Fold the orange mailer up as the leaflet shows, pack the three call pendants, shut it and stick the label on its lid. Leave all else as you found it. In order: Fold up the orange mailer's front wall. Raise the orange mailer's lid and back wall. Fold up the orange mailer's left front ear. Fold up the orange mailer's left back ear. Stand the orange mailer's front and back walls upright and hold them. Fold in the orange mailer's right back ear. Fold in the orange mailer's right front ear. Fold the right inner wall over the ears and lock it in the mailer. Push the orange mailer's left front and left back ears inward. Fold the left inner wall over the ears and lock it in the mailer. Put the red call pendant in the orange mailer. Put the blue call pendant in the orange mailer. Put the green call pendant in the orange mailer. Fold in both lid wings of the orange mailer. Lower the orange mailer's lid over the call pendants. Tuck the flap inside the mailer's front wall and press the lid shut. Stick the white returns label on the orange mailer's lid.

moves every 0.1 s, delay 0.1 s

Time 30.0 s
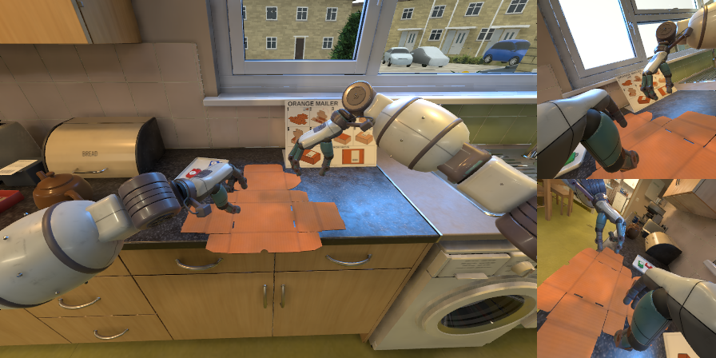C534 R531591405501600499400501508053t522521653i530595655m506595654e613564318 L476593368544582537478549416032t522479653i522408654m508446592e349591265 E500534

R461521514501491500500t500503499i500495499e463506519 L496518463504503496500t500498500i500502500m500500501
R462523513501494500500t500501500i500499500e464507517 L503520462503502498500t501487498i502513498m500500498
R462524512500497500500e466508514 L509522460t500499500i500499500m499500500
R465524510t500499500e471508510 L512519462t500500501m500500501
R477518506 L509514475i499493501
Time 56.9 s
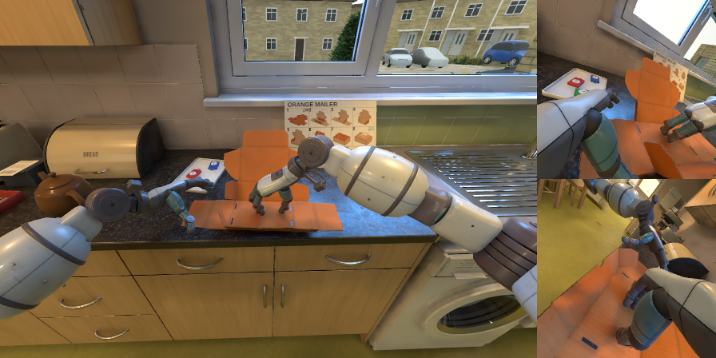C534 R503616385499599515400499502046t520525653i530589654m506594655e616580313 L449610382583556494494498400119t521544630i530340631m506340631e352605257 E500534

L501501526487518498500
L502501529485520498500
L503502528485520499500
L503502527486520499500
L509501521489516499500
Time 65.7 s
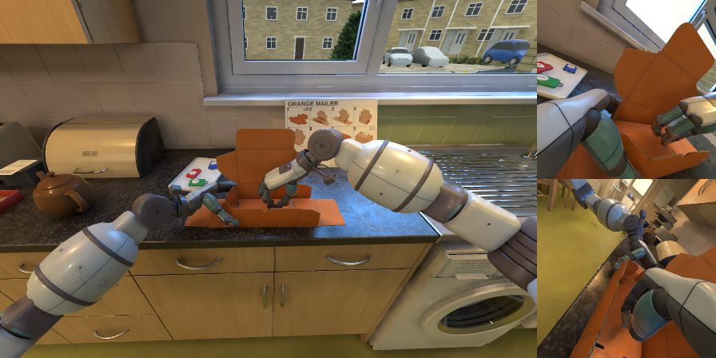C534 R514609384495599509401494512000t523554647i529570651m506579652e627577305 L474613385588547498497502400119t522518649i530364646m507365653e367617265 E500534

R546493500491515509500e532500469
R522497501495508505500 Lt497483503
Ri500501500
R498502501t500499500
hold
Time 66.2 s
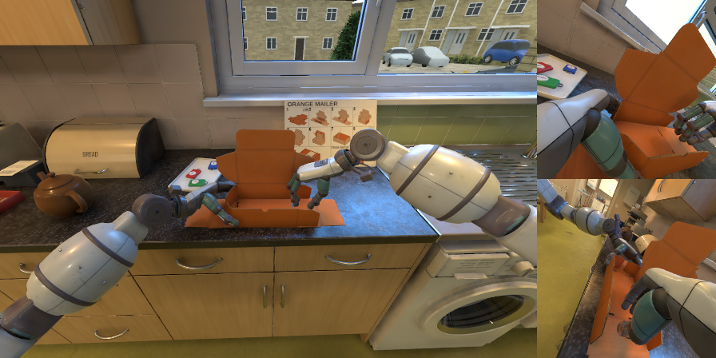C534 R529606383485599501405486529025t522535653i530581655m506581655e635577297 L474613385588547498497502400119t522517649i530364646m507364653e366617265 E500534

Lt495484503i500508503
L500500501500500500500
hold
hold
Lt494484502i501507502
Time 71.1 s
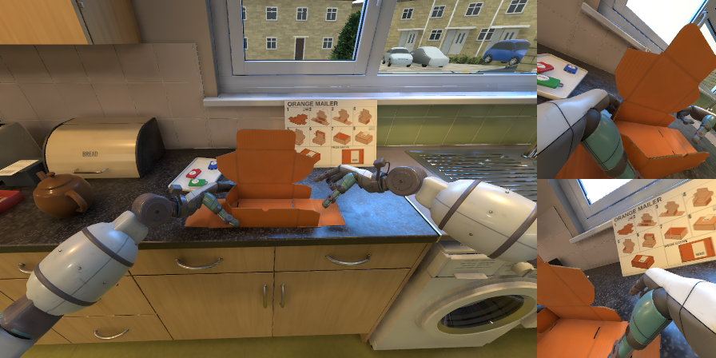C534 R548608401421561500501500600079t522490653i522626654m508554593e650579277 L474613385588547498498501400119t522517649i531365647m508365654e366617265 E500534

R499501502500499500500t500511501i500490501
R499501502t500510500i500490500
R500501502i500491499
R499501502i500490500
Rt499501498i499490500
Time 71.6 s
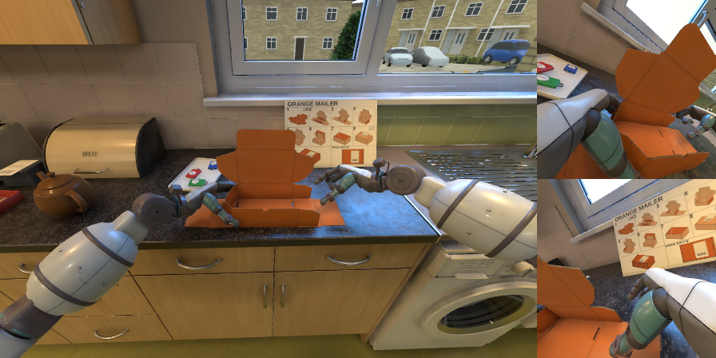C534 R548608402421561500500500600059t522502654i522610654m508554593e649580278 L474613385588547498498501400119t522517649i531365647m508365654e366617265 E500534

R499501502t499505500i499489500
Rt500509500i500489500
R499501502t500511500i501489500
R499501502t500511500i501489500
R499501502500499500500t500511500i501489500
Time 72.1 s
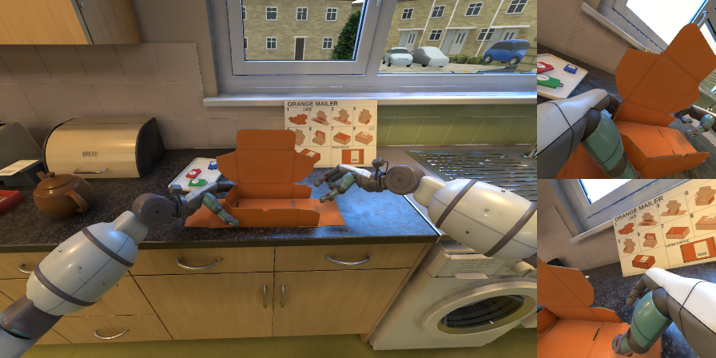C534 R547609403421561500500500600040t521514653i522593655m508554593e649580278 L474613385588547498498501400119t522517649i531365647m508365654e366617265 E500534

R500501502t500511500i501489500
R500501502t500510500i500495500 Lt497485502i499510503
R500501502t500510500i500495500
R500501502t500510500i500497500
R500501502t500501500i500496500
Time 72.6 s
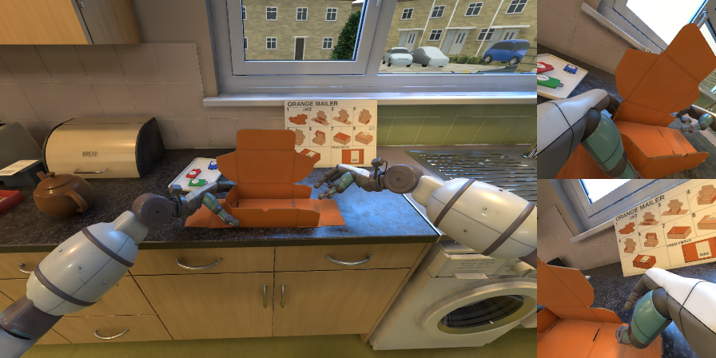C534 R547609403421561499499500600019t521529653i523582655m509554593e648580279 L474613385588547498498501400119t522517649i531365647m508365654e366617265 E500534

R500501502t501509498i502488497m500500497
R499501502t500502500i500499500m500501500
R499501503t500501500i500501500m500500501
R499501502500499500500t500507499i500496499m500500499
R500501502t500501500i500503500m500500501
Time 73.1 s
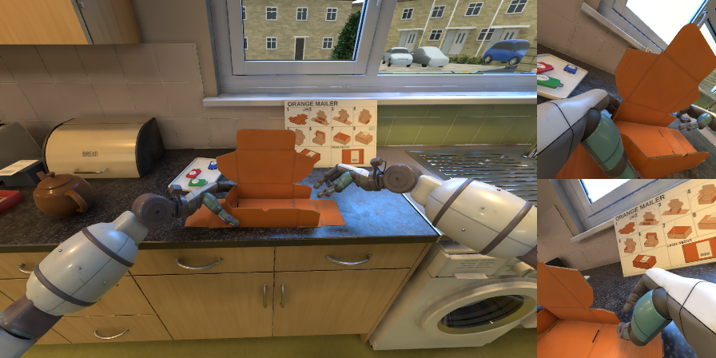C534 R547609404421561499498500600011t522534653i524577654m509554593e647581280 L474613385588547499498501400119t522517649i531365647m508365654e366617265 E500534

R500501502
R499501502m500500501
R499501502
R499501502
hold
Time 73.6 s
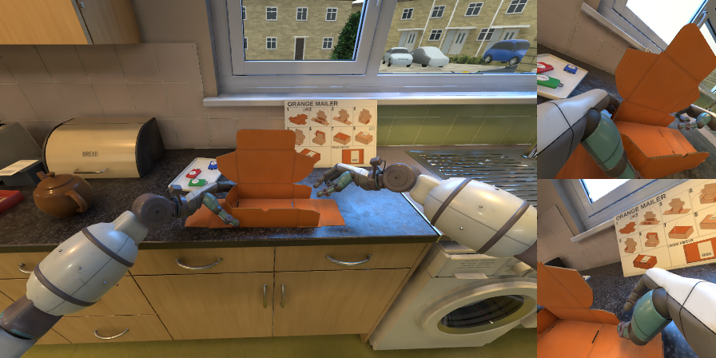C534 R547609405421561498498500600013t522534653i524581654m509554593e647581280 L474613385588547499498501400119t522517649i531365647m508365654e366617265 E500534

R499501502
hold
R495502502500499500500
R486504501
R477507500e493501510
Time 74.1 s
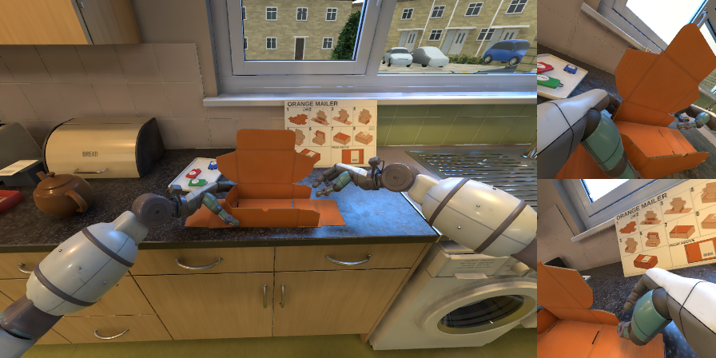C534 R543610405421561498497500600013t522534653i524581654m509554593e645582282 L474613385588547499498501400119t522517649i531365647m508365654e366617265 E500534

R473508500
R476506496
R485503485500500499500
R495500476500500498500
R500498472500500497500
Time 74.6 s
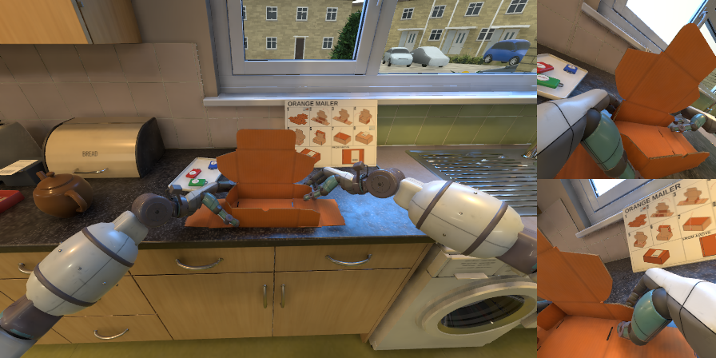C534 R535611398422563498497500600013t522534653i523582655m509554593e645582282 L474613385588547499498502400119t522517649i531365647m508365654e366617265 E500534

R497499473499500497500
R488498476499500495500i500497500
R480498481500500493500i500494500
R472498486502499493500e494499509
R468499491504499494500i501492499e490503513
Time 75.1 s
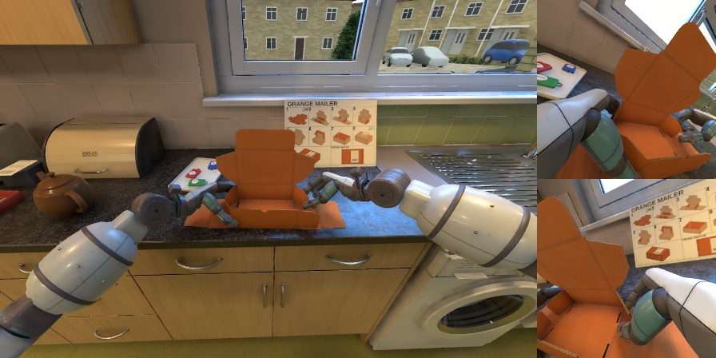C534 R529610389429570501499498600016t522534653i522587656m509554593e648580280 L473613385588547497496501400119t519519648i530366647m507366654e366617265 E500534

R464499494506498495500
R462501497507498496500i502489498 Lt502476505i500505502m499517502
R461501499510497498500i502488498
R461502499512496500500i502487497
R479504507513498501500
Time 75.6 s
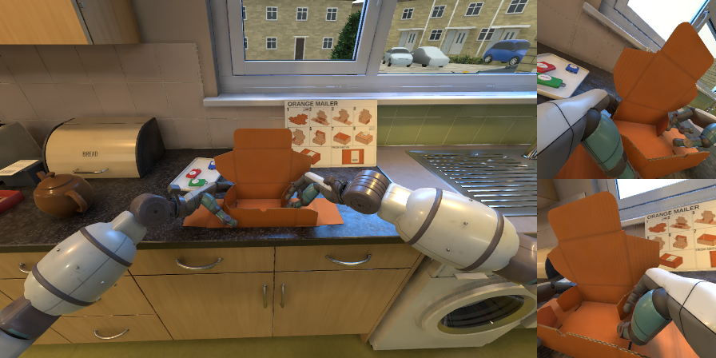C534 R515611389433573512498482598009t522534653i524574653m509554593e641586285 L474613385588547499498501400119t522517649i530362646m507363653e366617264 E500534

R490503511513499502500i500501500 Lt498479504i499509503
R496505513513499502500i499503501
R498503509509499502500i499505501
R502500501499500501500i499505501e503494500 Lt496480503m499521502
R506497493490500500500i499505501
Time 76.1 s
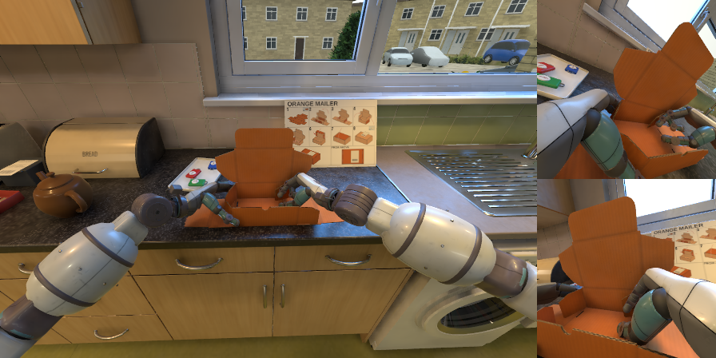C534 R513611393431570519498472596011t522534653i524578654m509554593e638593284 L474613385588547500499501400119t522516649i530363646m507363653e366617264 E500534

R510496489486500499500i499505501
R513498489485499500500
R522498494486499501500i500503501 Lt495481503i500509503m500521503
R530498497488499501500i500501500
R534498498490500502500i500499500
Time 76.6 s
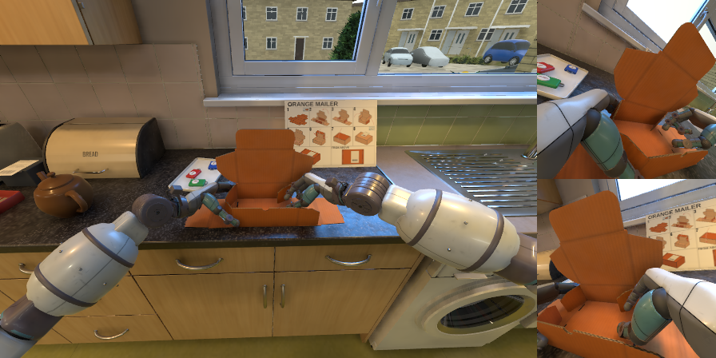C534 R522610388431572504497492600014t522534653i523583655m509554593e645581283 L474613385588547499498501400119t522516649i530363646m507363653e366617264 E500534

R534498499491500503500
R536499501494500504500 Lt494481503
R532500502498500504500
R519501501e509493489
hold
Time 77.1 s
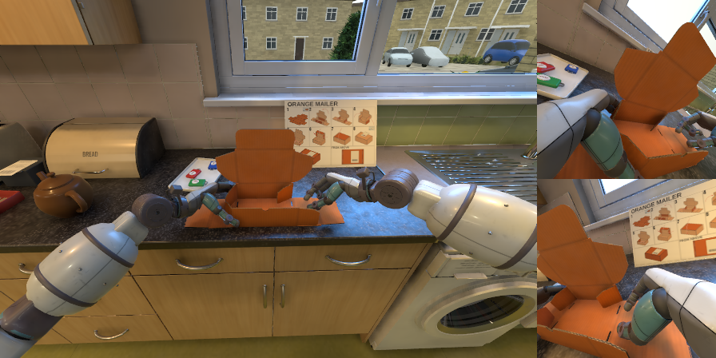C534 R537609388426568499498500600013t522534653i523581655m509554593e652576275 L474613385588547499498501400119t521516649i530363646m508363653e366617265 E500534

R500500501
hold
hold
Lt493481503i500509503
R505501501500500501500
R519501501499499504500
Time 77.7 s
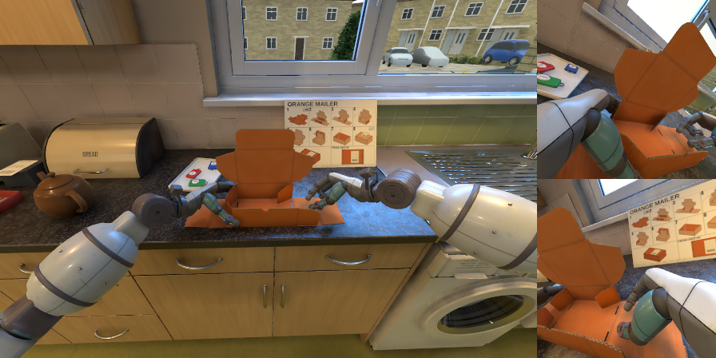C534 R537609388426568498498500600013t522534653i523581655m509554593e652575275 L474613385588547499498501400119t520516649i531363646m508363653e366617265 E500534

R528501496499500505500
R523501481500500505500
R513502467500500503500
R507503460500500503500
R502503465
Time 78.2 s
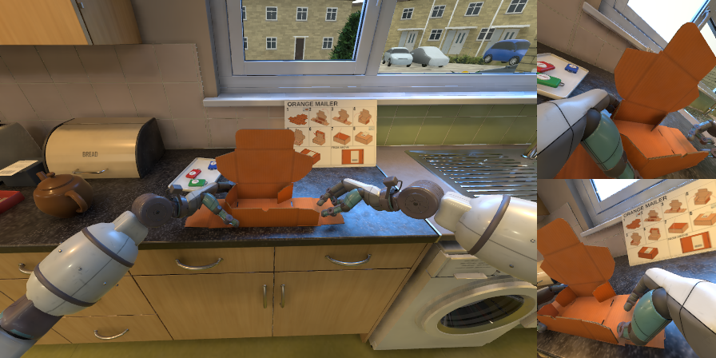C534 R547610375422562499498500600013t522534653i523581655m509554593e660571262 L474613385588547499498500400119t520516649i531363646m508363653e366617265 E500534

R489505479e504496492
R478506493
R471507501
R475507506
R484503515500499499500
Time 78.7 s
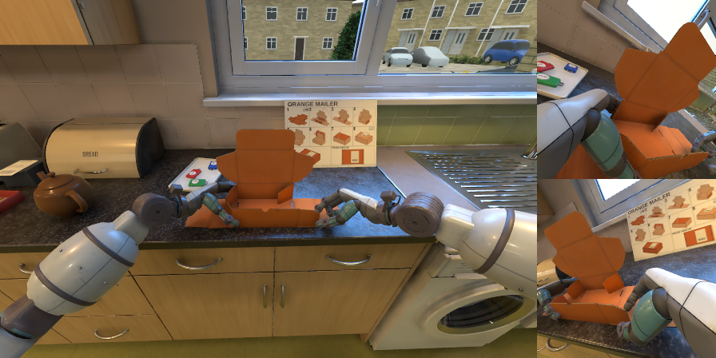C534 R537612372421562498497500600013t522534653i523581655m509554593e659574263 L474613385588547498498500400119t520516649i531363646m508363653e366617265 E500534

R494499524500500498500
R498498529500500498500 Lt494482502m499522503
R494498528500500497500t500501500
R487497525500500495500e486501526
R480496519500500493500t500506500e483503528
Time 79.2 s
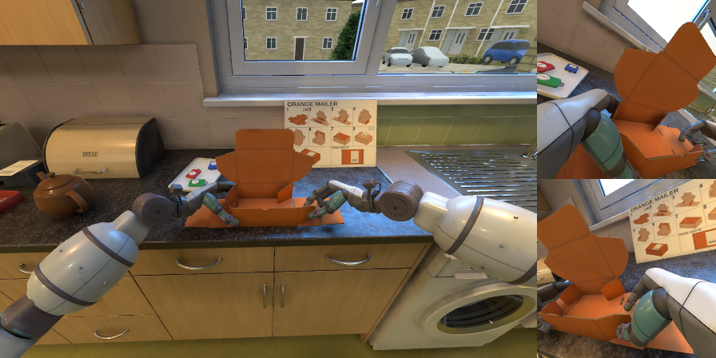C534 R533612384424565497497500600017t520530654i523581655m509554593e652577274 L474613385588547499499500400119t520516649i531363646m508363653e366617265 E500534

R474496513499501492500e482503528
R471498508497501493500t503508499
R468500503495500494500t506509499
R466502500492500495500t511510499
R464504497490501496500t514510499 Lt497483503m501524504
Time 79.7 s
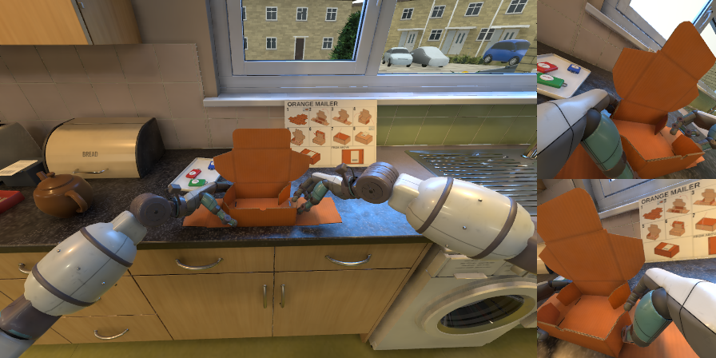C534 R522610387432573491496508600016t511532653i523581655m509554593e644577287 L473613385588547499499500400119t517516648i529362646m507362653e366616264 E500534

R469504495488501498500t516510499
R481504491487501499500t511504500
R492503489487501500500t506501500
R497504488488501501500t502498501i500501500e497495505 Lt497481503i499508502m499521502
R499503492491500501500t500496501
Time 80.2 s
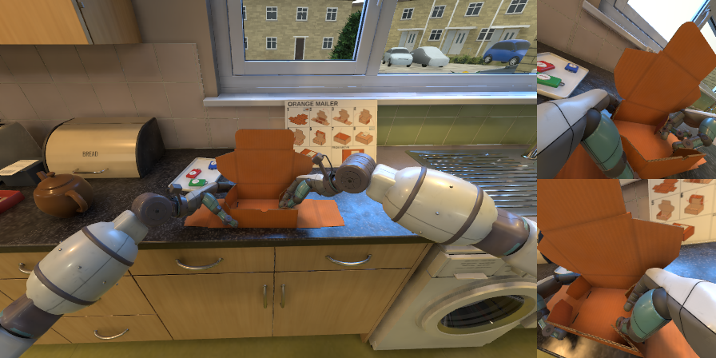C534 R513612382433570477497529596006t528542652i523581655m509554593e637578294 L474613385588547497497500400119t518517648i531364647m508364653e366617265 E500534

R503500501501500501500t498495501
R506497509510500500500t496494501
R509496513515500500500t495495501 Lt498482504m499521503
R512497512515500501500t495495500
R520498509513500502500t496496500
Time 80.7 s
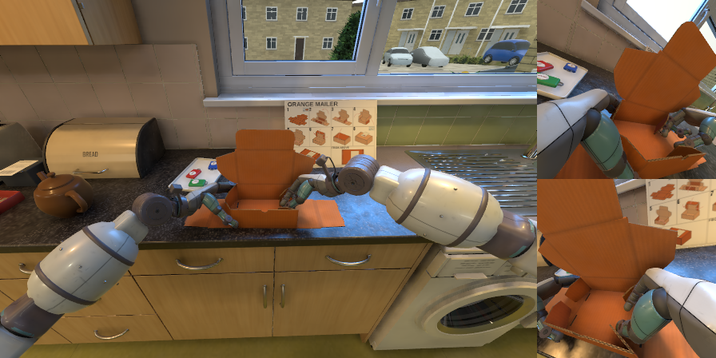C534 R516611386432572486497516599012t523535653i523581655m509554593e640578291 L474613385588547497497500400119t519518648i531364646m508364653e366617265 E500534

R529498506511501503500t497497500
R534498505510501503500t499500500
R535499504508500504500e520494475
R535500504504500505500t500502500e519492476
R537500503501500506500e518491477
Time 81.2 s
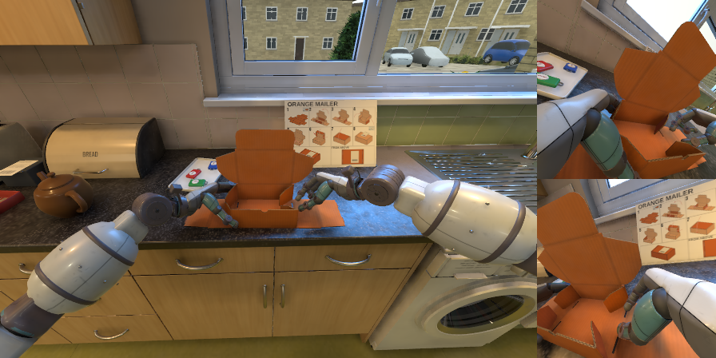C534 R533610388428569498497500600013t521534653i523582655m509554593e649576279 L474613385588547497497500400119t519518649i531364646m508364653e366617265 E500534

R538501502500500507500t500501500e516493477
R539501500499500506500
R541501496499499504500
R542500492 Lt499481503m498521503
R543502490498498500500
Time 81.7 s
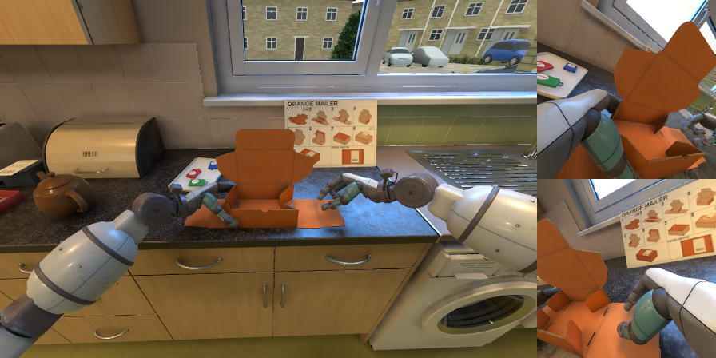C534 R551609387423564497496500600013t521535653i523582655m509554593e657573267 L474613385588547497497500400119t519518649i531364646m508364653e366617265 E500534

R543501490498498500500
R543502490497498500500
R537501492498498500500e510490481
R521501496
R507501499
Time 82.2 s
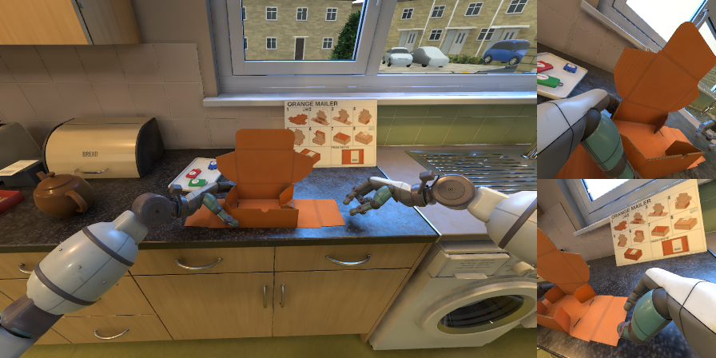C534 R570609382424564493494503600013t521535653i523582655m509554593e662568257 L474613385588547498497500400119t520517649i531363646m508363653e366617265 E500534

hold
hold
R499503500t500499500i500501500
R500507499t500495500i499504500
R500510499t500492500i499508500 Lt498483503i499509503m499523503
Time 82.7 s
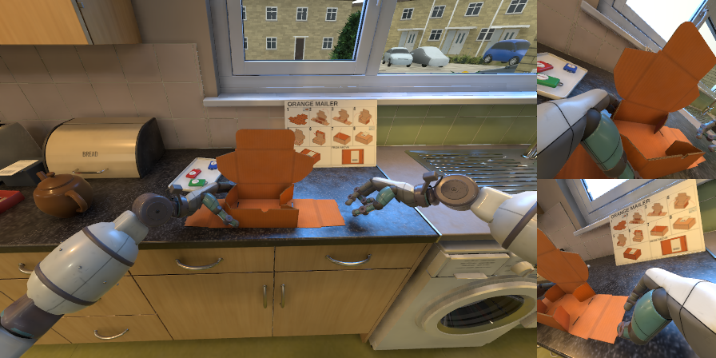C534 R570611382424564492493504600015t521533653i523583655m509554593e662569257 L474613385588547498497501400119t520517649i531363646m508363653e366617265 E500534

R501509499500501500500t500490500i498510500 L501503500
R500509499t500489500i499511500 L500500500499500498500
R500508498t500490500i499509500 L499497500499500496500
R498506499 L499494500499500495500
R496502500 L498491500499500495500
